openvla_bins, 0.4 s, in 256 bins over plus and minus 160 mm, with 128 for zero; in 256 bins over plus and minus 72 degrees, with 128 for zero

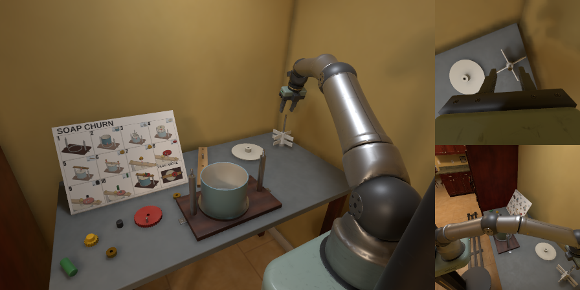R 341 -176 1177, -9 68 73, 98 -9 20, 44. Camera 1401, 1 -88 -47

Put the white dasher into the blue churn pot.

132 130 134 128 128 128 103
